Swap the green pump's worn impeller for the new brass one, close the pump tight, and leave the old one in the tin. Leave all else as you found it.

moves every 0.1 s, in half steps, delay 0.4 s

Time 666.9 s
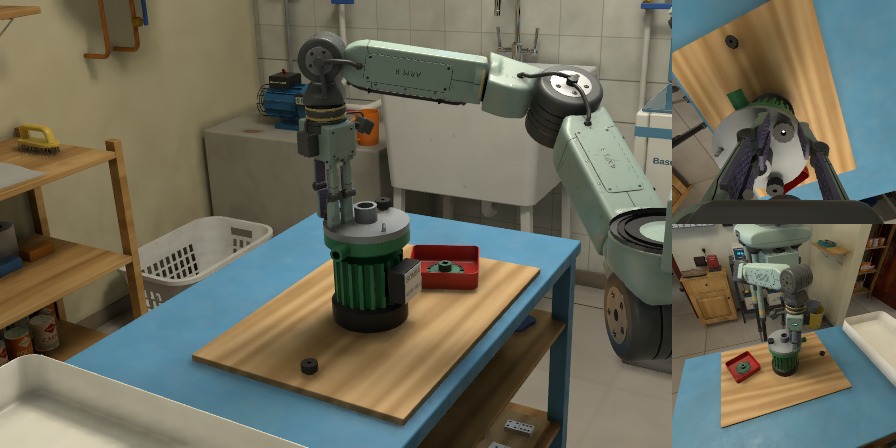C521 R490617567500600500441500581035e577576549

R500500500500378500500
R500500500500380500500
R500498500500380500500
R500500500500378500500
R500500500500376500500
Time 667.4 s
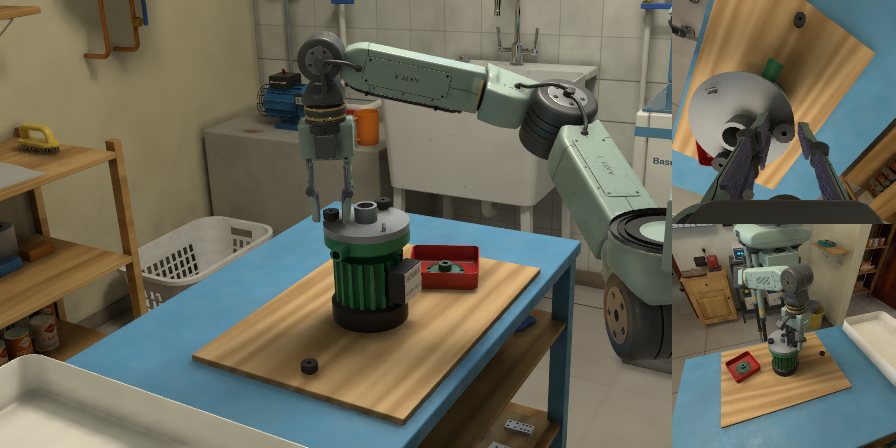C521 R490617567500600500400500493035e575582552

R500500500502380500500e500500500
R500500500502382500500
R500498500500382500500e500498500
R498500500498378500500e501494498
R500500500500380500500
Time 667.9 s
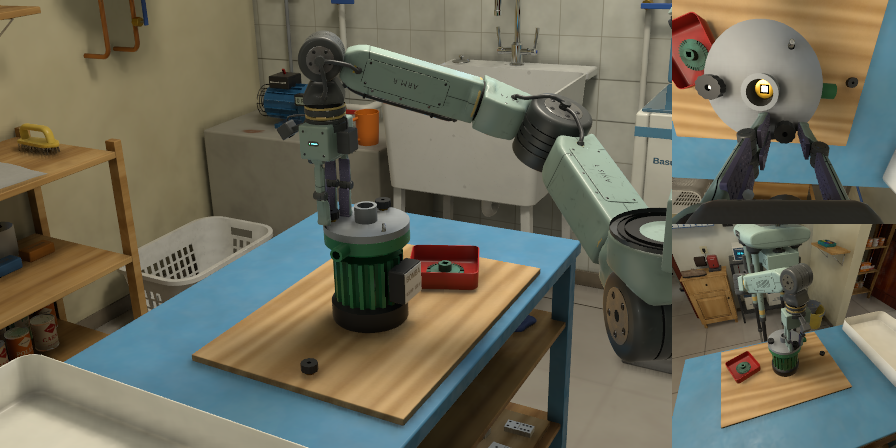C521 R490617567500600500463500407035e574587554

R502500500500378500500
R500500500500376500500e500496500
R500500500500380500500
R500498500502378500500
R498500500500378500500e500496498
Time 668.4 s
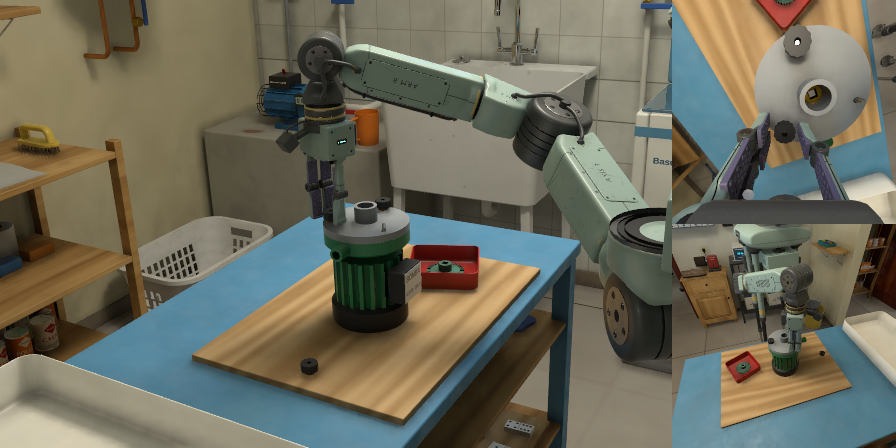C521 R490617567500600500566500425035e574586553

R500500500500378500500
R502498500500388500485
R500500500500430500500
R498500500500472500500
R500500500
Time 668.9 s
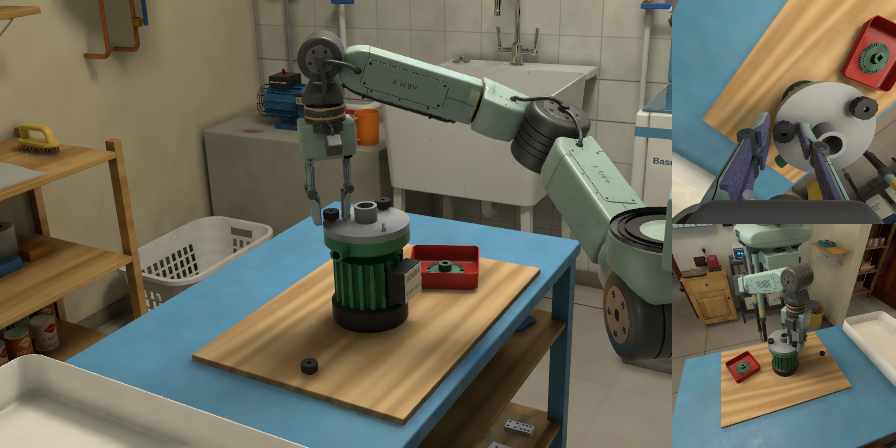C521 R490617567500600500596500528035e574587554

hold
hold
R500500500500508500495
R500500500500550500500e505484495
R500500500500596500500
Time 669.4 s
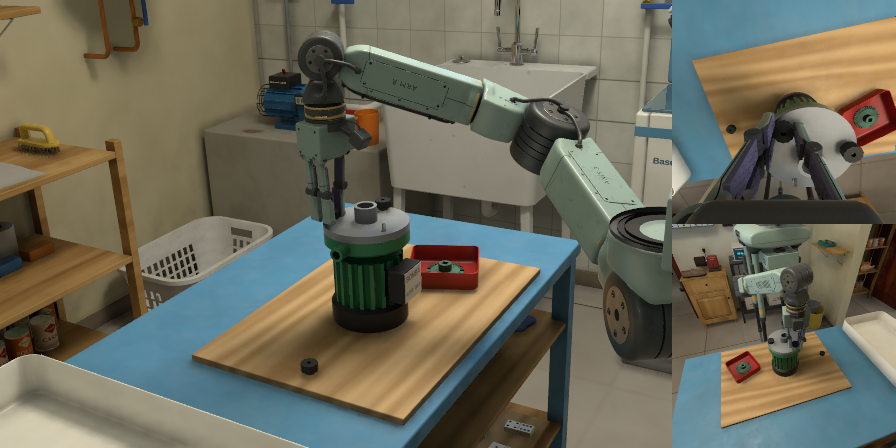C521 R490616567500600500568500573024e573588554

R500500500500618500500
R500500500500618500500
R500500500500620500500
R500500500500622500500
R500500500500620500500
